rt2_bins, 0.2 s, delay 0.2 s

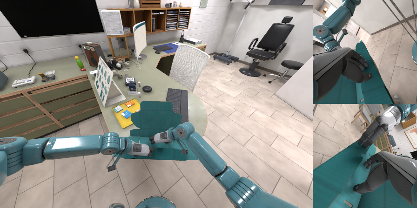R 438 -19 768, 26 2 -97, 0 100 2, 71, tips 15 4 124, 21 90 125, 4 89 125. L 360 65 789, 21 -9 -97, -3 99 -10, 21, tips 15 -29 124, 21 -65 125, 4 -64 125. Base. Camera 143 1 1377, 72 1 -69, 1 -100 0

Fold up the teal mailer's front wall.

0 128 128 128 128 128 128 106 128 129 128 128 128 128 128 128 128 110 129 133 126 126 128 151 128 128 128 128 128 128 128 128 128 128 128 128
